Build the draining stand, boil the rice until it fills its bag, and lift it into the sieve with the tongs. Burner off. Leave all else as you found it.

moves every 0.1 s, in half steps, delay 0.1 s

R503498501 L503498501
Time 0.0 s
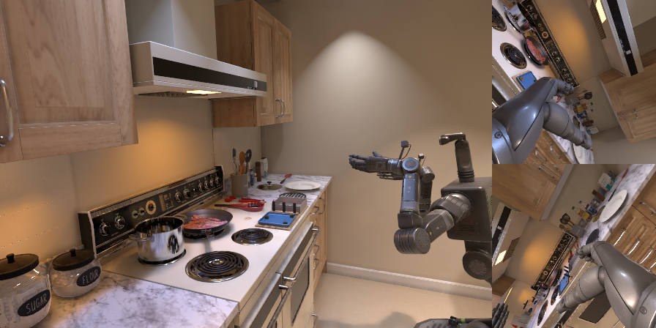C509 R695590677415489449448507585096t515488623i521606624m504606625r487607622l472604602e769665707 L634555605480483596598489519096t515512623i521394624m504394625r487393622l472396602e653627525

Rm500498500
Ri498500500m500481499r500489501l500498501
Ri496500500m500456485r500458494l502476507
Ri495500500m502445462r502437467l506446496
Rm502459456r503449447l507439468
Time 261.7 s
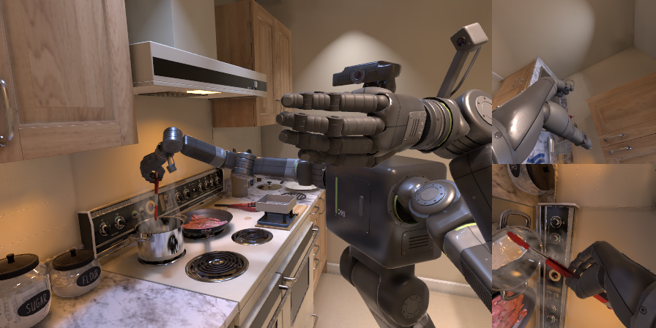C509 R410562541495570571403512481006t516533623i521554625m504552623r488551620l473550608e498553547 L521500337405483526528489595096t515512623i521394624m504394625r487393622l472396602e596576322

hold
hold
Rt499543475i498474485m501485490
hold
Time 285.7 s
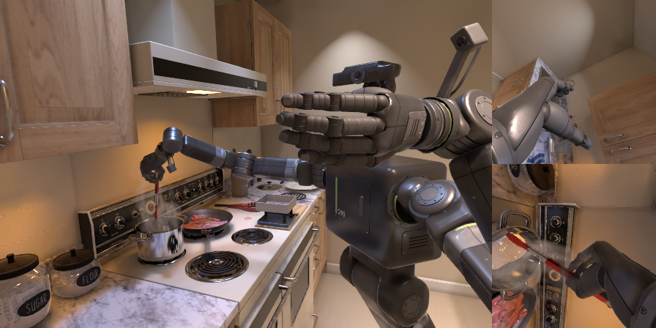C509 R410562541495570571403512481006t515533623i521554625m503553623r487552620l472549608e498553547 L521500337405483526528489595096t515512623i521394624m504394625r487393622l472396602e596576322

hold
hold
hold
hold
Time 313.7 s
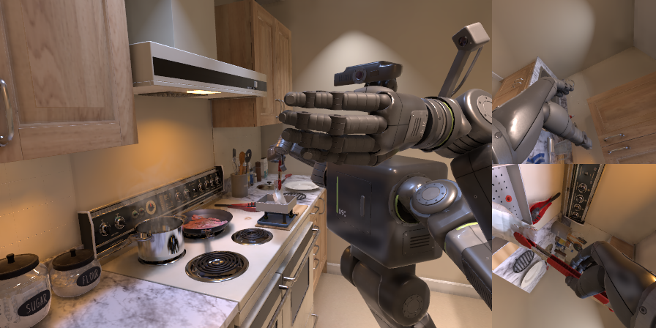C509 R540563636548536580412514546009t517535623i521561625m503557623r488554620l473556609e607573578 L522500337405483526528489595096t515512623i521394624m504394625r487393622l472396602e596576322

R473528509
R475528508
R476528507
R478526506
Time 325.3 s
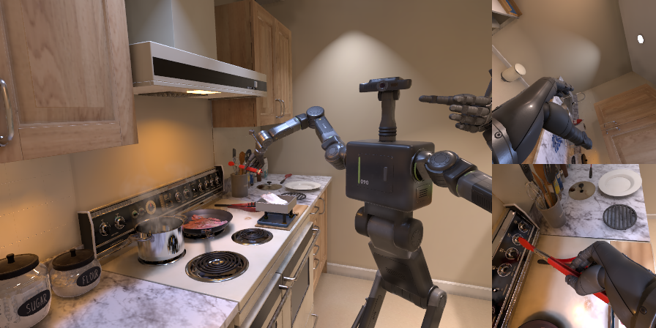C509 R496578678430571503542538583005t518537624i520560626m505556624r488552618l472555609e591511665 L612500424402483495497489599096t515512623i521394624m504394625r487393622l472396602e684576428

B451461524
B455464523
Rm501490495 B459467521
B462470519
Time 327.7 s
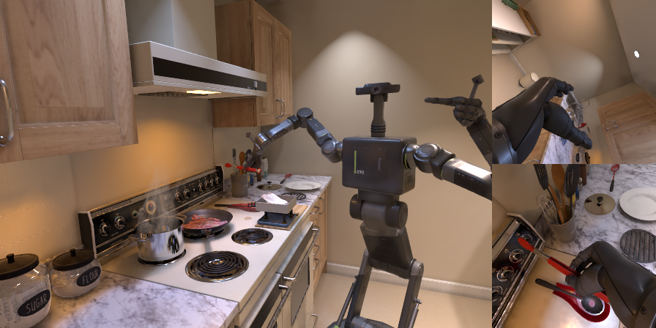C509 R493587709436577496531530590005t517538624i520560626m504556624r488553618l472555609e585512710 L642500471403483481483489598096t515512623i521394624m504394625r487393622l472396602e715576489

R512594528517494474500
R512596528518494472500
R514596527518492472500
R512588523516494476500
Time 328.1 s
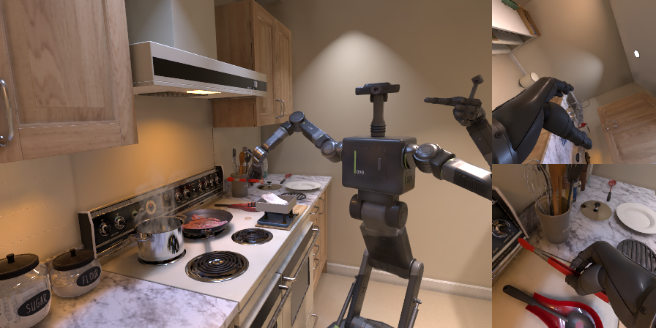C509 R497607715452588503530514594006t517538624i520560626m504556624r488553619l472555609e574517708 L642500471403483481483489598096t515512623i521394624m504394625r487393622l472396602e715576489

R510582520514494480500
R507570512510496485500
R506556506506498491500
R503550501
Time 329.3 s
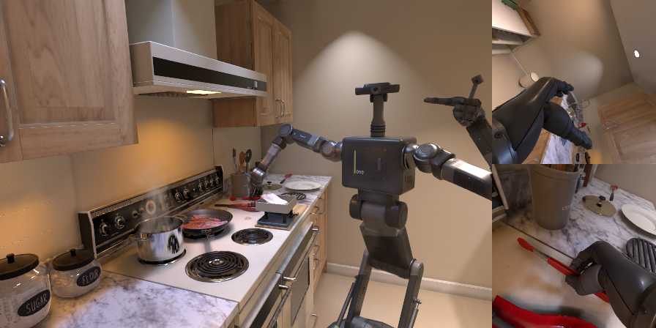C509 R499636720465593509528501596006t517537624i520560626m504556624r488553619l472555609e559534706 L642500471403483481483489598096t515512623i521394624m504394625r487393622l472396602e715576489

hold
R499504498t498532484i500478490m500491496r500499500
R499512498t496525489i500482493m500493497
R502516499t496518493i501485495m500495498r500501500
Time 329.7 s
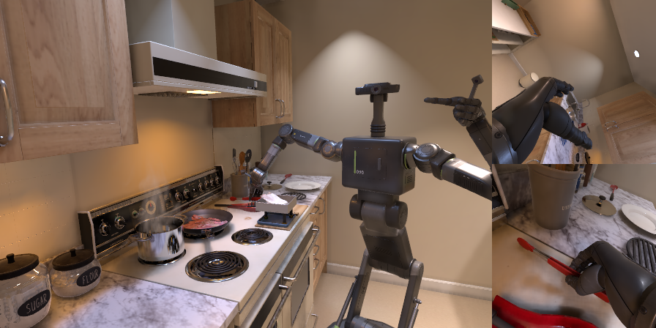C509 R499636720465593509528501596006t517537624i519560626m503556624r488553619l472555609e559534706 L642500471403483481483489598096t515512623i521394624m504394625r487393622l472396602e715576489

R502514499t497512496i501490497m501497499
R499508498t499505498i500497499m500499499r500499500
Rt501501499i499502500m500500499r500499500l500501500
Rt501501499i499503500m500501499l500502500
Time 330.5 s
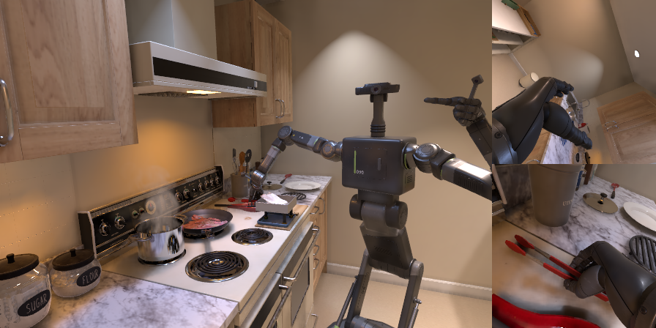C509 R499639720465593509528501596020t517529625i519565626m503562625r487558620l472558609e558537706 L642500471403483481483489598096t515512623i521394624m504394625r487393622l472396602e715576489

Rt498488499i501515498m501517499r500516501l500517501
Rt498484498i502520497m501523498r500522500l499518501
Rt499484498i502518498m501517499r501520500l501513500
Rt500492500i501506501m500506501r502522498l501509499
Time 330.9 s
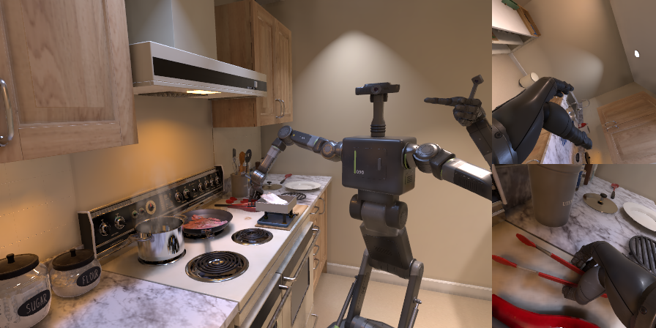C509 R499639720465593509528501596055t515513624i520584624m504583624r487579621l472578610e558537706 L642500471403483481483489598096t515512623i521394624m504394625r487393622l472396602e715576489

R501496497t500499501i500497501m500498501r501509500l500506499
R501486497t500503501i500494501m500496501r500498501
R499472498r499492502
R499454498r499493501e518474506
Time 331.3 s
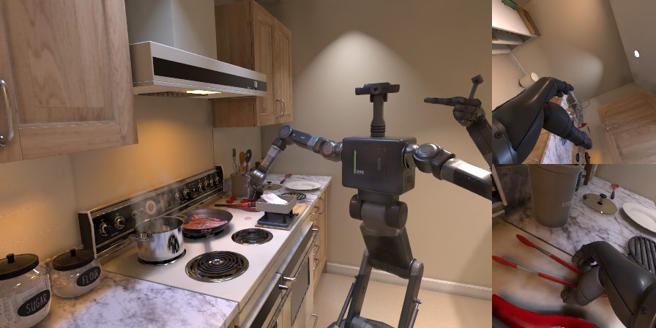C509 R499638720465593509528501596060t515509624i521584625m504584625r488589621l472586609e558536706 L642500471403483481483489598096t515512623i521394624m504394625r487393622l472396602e715576489

R501444497e523468507
R502450499
R502466499
R499482498
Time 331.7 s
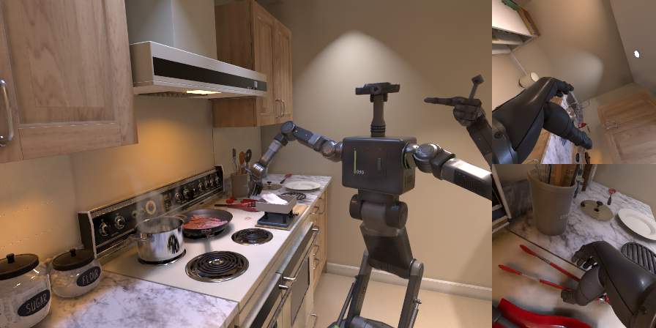C509 R499628720465593509528501596059t515510624i521583625m504584625r487584622l472586609e562530707 L642500471403483481483489598096t515512623i521394624m504394625r487393622l472396602e715576489

hold
hold
hold
R501498497
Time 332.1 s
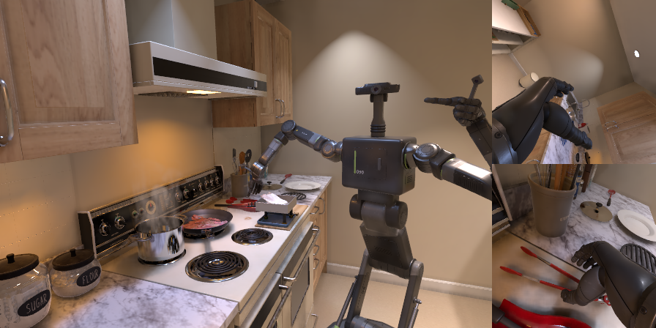C509 R499627720465593509528501596059t515510624i521583625m504584625r487584622l472586609e563529707 L642500471403483481483489598096t515512623i521394624m504394625r487393622l472396602e715576489

Ri500501501m500499500
Rt500495501i498507501m500488496r500493499l500498500
Rt500487501i496514501m501470481r501473489l502483500
Rt501482499i495518498m501464462r502458465l506459485
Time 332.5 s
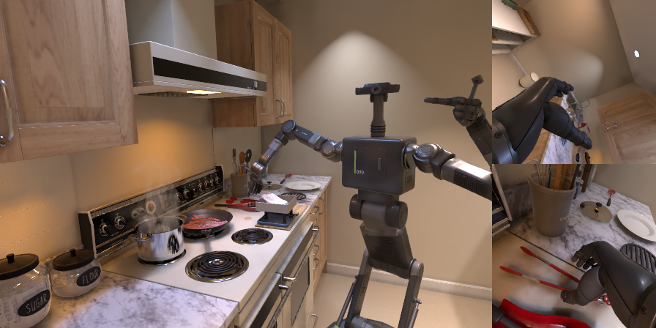C509 R499627720465593509528501596060t514507625i520588626m504576623r487580621l472584609e563529707 L642500471403483481483489598096t515512623i521394624m504394625r487393622l472396602e715576489

Rt501484498i496514497m501474459r502466451l507456463
Rr502484461l504473454
Rt500495499m501497489r501497482l501494468
Rm501499494l500500488
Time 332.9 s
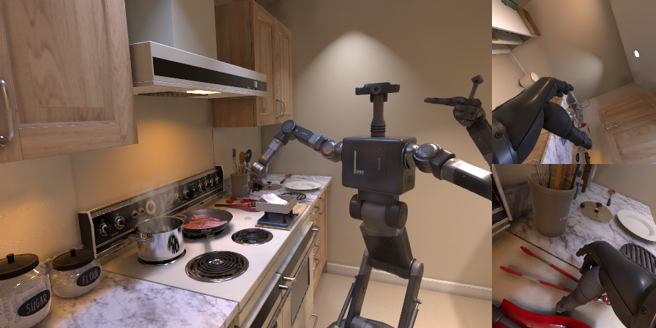C509 R499627720465593509528501596071t515489623i515605624m505543580r490540571l479538568e563529707 L642500471403483481483489598096t515512623i521394624m504394625r487393622l472396602e715576489

Rm501500495r500500498l501499497
R498494497t500508501i500490502r500501496l500500497
R495480496501502502500t500512501i500484502l500501497
R490466495499504505500t500512501i500483502
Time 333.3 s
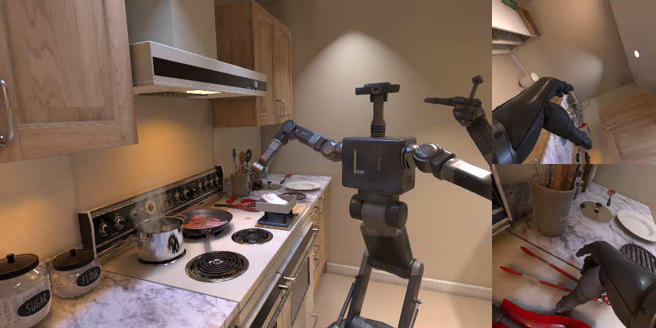C509 R499626720465593509528501596064t515492624i515600625m507543574r490540567l479538560e563529707 L642500471403483481483489598096t515512623i521394624m504394625r487393622l472396602e715576489

R477460486496510516500t500512500i500487500
R467462476495516526500t500513500i500488500
R460470473494520532500t500513500i500489500
R457476472494522532500t500512500i500488500
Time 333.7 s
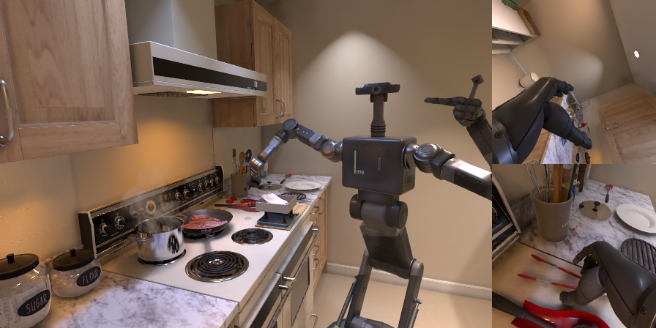C509 R494619717453588510535508593039t515508624i515581625m507543574r490540566l479539559e564527707 L642500471403483481483489598096t515512623i521394624m504394625r487393622l472396602e715576489

R457476472494520532500t500511500i500493500
R456476470494520532500t500510500i500495500
R456478473495520534500t500498500
R456480473494520532500t501512498i502483496m500500499r500500498l500500499
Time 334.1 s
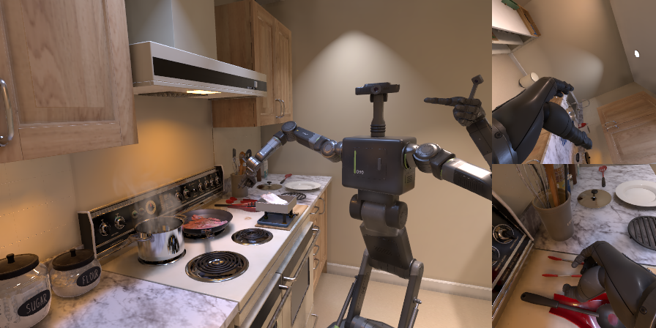C509 R484614712436576515546522586022t515521624i515572626m507543574r490540566l479539559e563531707 L642500471403483481483489598096t515512623i521394624m504394625r487393622l472396602e715576489

R455482476494520532500t500501500i500498500m499500500r499500500l500500501
R452484478492520533500t500504500r500500501l500500501
R451488481492518533500t501512498i501492498m500500499r500500499l500500499
R450490483490518534500t499500500i499503500m500500501r501500500l501500500
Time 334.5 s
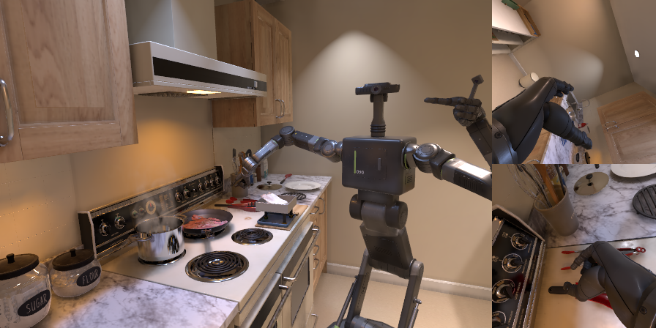C509 R474610708423560521551537578016t515524624i516567625m506543574r490540566l478539560e559537707 L642500471403483481483489598096t515512623i521394624m504394625r487393622l472396602e715576489

R448492487490518534500
R445496491490518534500r500500501l500500501
R443500495490516534500t500497501
R441504496489514532500
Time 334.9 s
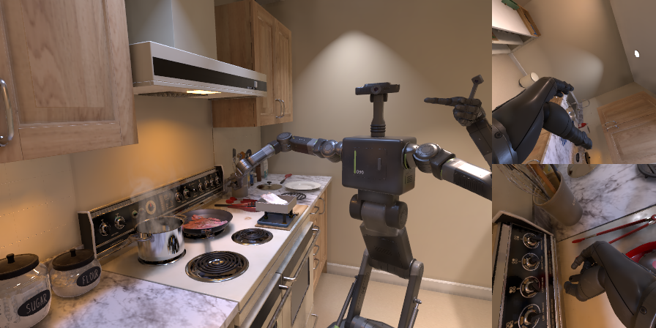C509 R462608706414542528549555568017t515525624i515569625m506543575r490540566l479539560e555546705 L642500471403483481483489598096t515512623i521394624m504394625r487393622l472396602e715576489

R441506499487514533500
R441508499487514533500
R449506501490512530500
R462504499494508520500
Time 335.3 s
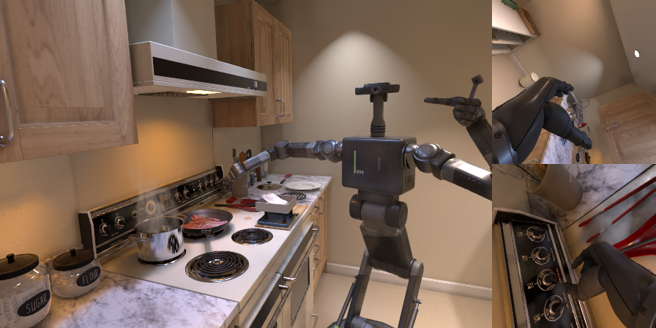C509 R450609706410525535541571557017t515524625i515569625m506543575r490540566l478539560e550557700 L642500471403483481483489598096t515512623i521394624m504394625r487393622l472396602e715576489

R480500498496504512500
hold
R502496499
hold
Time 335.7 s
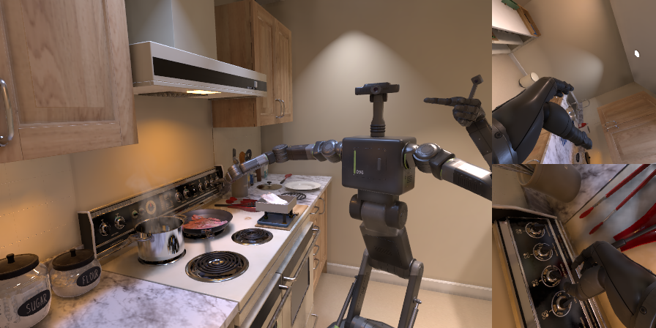C509 R446610706409519537537575554017t515524625i515569625m506543575r490540566l478539560e548562698 L641500471403483481483489598096t515512623i521394624m504394625r487393622l472396602e715576489

hold
hold
hold
hold
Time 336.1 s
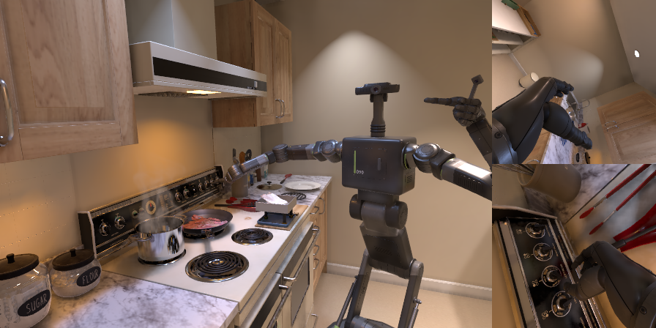C509 R446610706409519537537575554017t515524625i515569625m506543575r490540566l478539560e548562698 L642500471403483481483489598096t515512623i521394624m504394625r487393622l472396602e715576489

hold
R487498506t500504500i500498500
R472502512t500505499m500500499
R459506518501502502500t501514497i501489498m500500498r500500498l501501498
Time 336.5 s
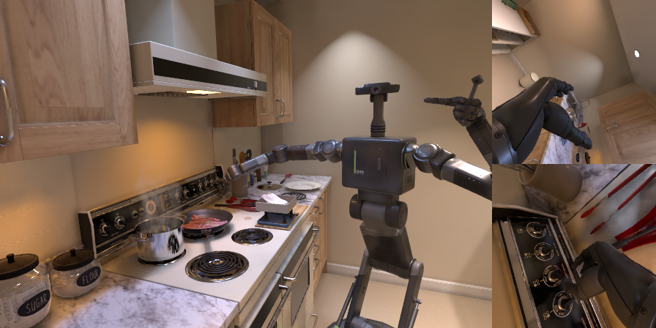C509 R444610707409519537537575554015t515526625i515568625m506543575r490540566l478539560e547562697 L642500471403483481483489598096t515512623i521394624m504394625r487393622l472396602e715576489

R456506520t500501500i500497500m500501500r499500500l501500500
R461506517t501508498i501492498m500500499r500500499l500500499
R470502511t499495501i499503501m500500501r500500501l500500501
R483498506
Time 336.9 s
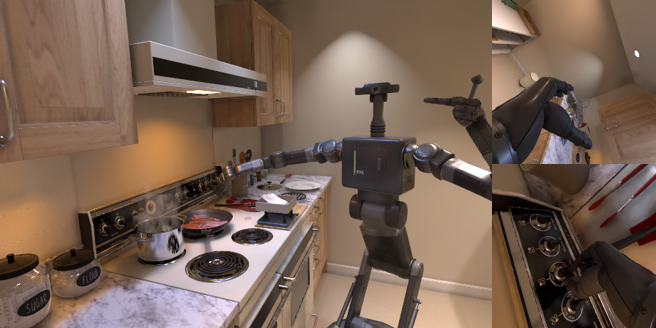C509 R435612711409518538538575554004t516534623i516561624m506543573r490540566l479539559e543570690 L641500471403483481483489598096t515512623i521394624m504394625r487393622l472396602e715576489

hold
hold
Rt500502500i500499500
Rt500505500i500496500
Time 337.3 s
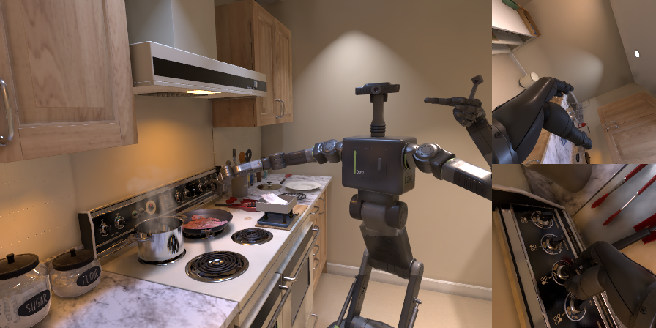C509 R434611712409518538537575554010t515529624i515565625m506543574r490540566l479539560e542572687 L642500471403483481483489598096t515512623i521394624m504394625r487393622l472396602e715576489

hold
Rt500504500i500496500
Rt500503500i500495500
Rt500503500i501495500
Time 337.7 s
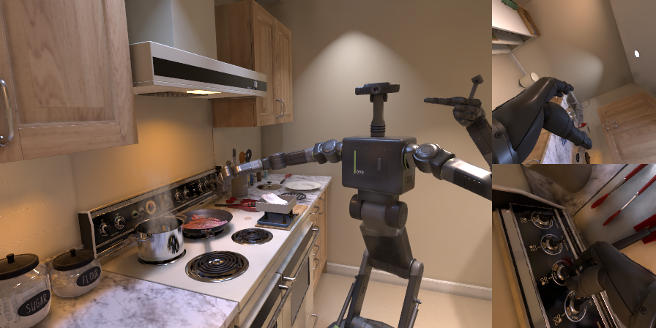C509 R434611712409518538537575554003t515534624i515561625m506543574r490540566l479539560e542572687 L642500471403483481483489598096t515512623i521394624m504394625r487393622l472396602e715576489

Rt500503500i501495500
Rt500503500i501494500
Rt500503500
R500498500t500503500i500499499
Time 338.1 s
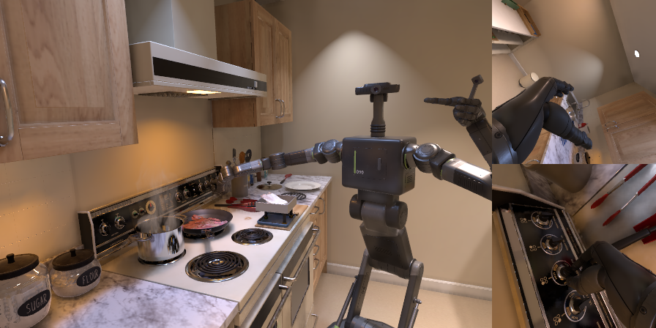C509 R434611712409518538537575554000t515538624i516557626m506543574r490540566l479539560e542572687 L642500471403483481483489598096t515512623i521394624m504394625r487393622l472396602e715576489

Rt500502500i500499499
Rt501509497i502487496m500500499r500500499l500500499
Rt502519492i504477491m500500497r500500497l500500497
Rt503526487i506469485l501500497
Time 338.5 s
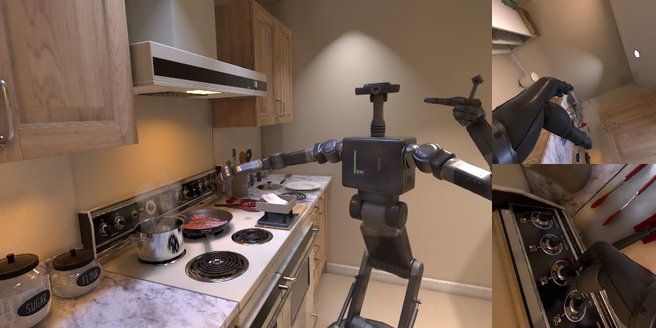C509 R434612712409518538537575554000t515539624i516555626m506543574r490540566l479539559e542572687 L642500471403483481483489598096t515512623i521394624m504394625r487393622l472396602e715576489

Rm500500497r500500497
Rt503526488m500500497r500500497l501501498
Rm500500497l501500498
Rm500500497r500500497l500500498
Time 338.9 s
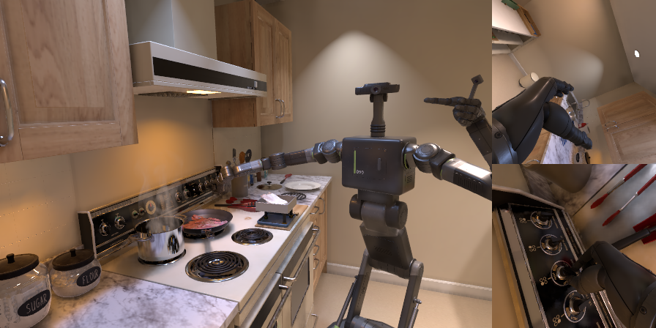C509 R434612712409518538538575554000t515539624i516554626m506543570r490540562l479540556e542572687 L642500471403483481483489598096t515512623i521394624m504394625r487393622l472396602e715576489

Rm500500497r500500497l500500498
hold
R500498500506498499500m500500497r500501497l500501498
R502502503516496495500
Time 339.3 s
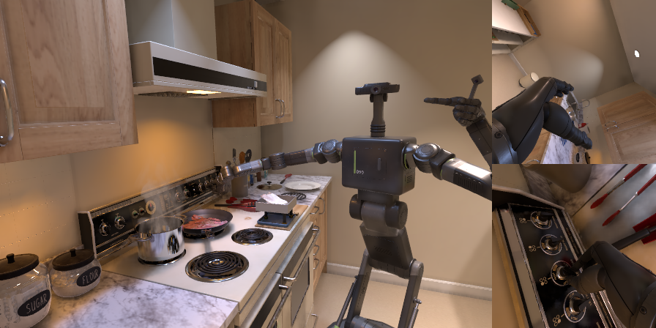C509 R434612712409518538538575554000t515539624i516554626m506543566r490540559l479540554e542572687 L642500471403483481483489598096t515512623i521394624m504394625r487393622l472396602e715576489

R504504507524496493500
R506506510529494490500i505473486m500501498r500501499l500501499
R506506513532494487500
R508508516536494485500
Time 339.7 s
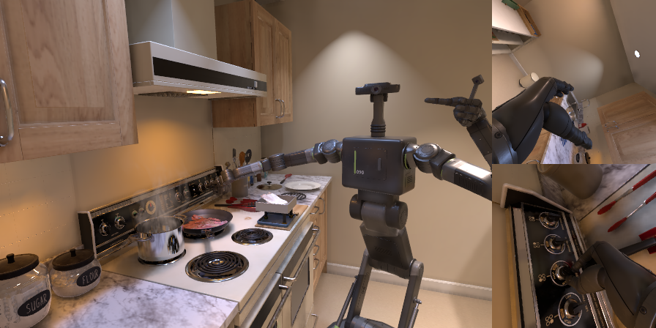C509 R435613712409518537539563567000t516538624i517552625m506544564r490541557l478541552e541573686 L642500470403483481483489598096t515512623i521394624m504394625r487393622l472396602e715576489

R508504516536494485500m500501499r499501499l500500499e496500493
R508502516535494484500e494496494
R507498515533494485500e495496496
R507498515534494486500t505528487i504476487r500501500e494498494
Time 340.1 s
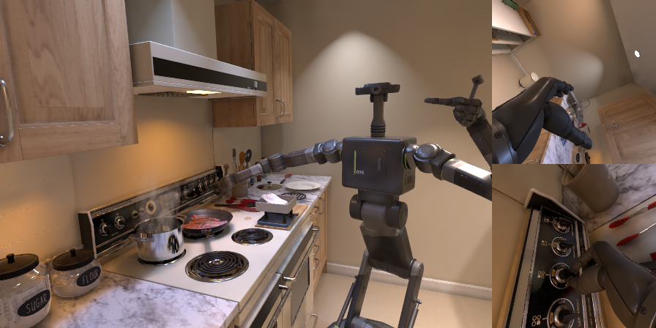C509 R436613715409518537541540582000t514538624i517551625m506545562r490542556l478541551e541573685 L642500470403483481483489598096t515512623i521394624m504394625r487393622l472396602e715576489

R507496515532496487500e495496491
R507496515528498488500e495494491
R507494515519498493500e496494498
Rt506529487i504478489
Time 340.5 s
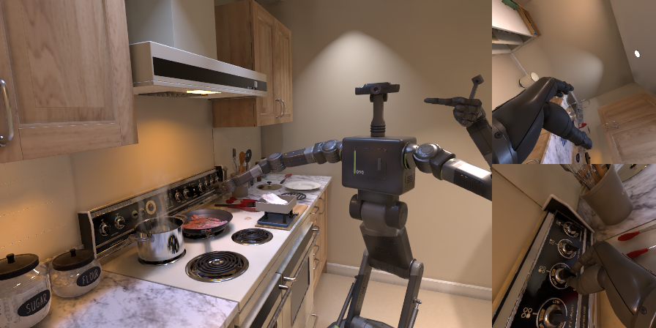C509 R436613715409518537540519590000t514537624i517550625m506545562r490543556l478541551e539573683 L641500470403483481483489598096t515512623i521394624m504394625r487393622l472396602e715576489

hold
hold
hold
R504498502500500500500
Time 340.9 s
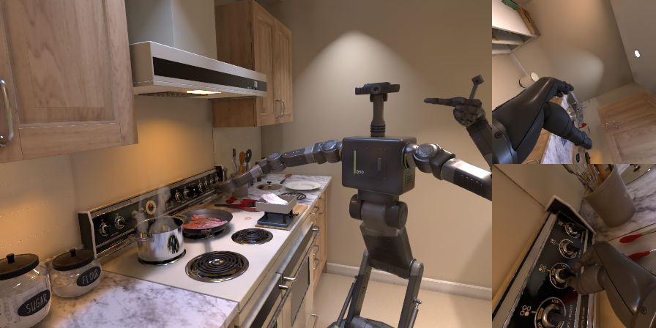C509 R436613715408518536539517590000t514536624i517550625m506545562r490543556l478541551e539572683 L641500470403483481483489598096t515512623i521394624m504394625r487393622l472396602e715576489

Rt506530486
Rt506531486
hold
R503498501500500500500
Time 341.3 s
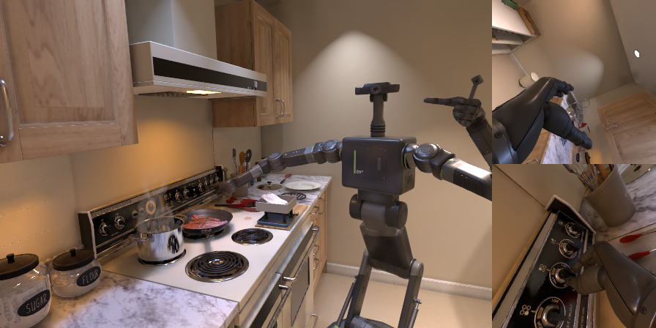C509 R436613715408518536539517591000t514537624i517551625m506545562r490543556l478541551e540572683 L641500470403483481483489598096t515512623i521394624m504394625r487393622l472396602e715576489

hold
hold
hold
R502498499
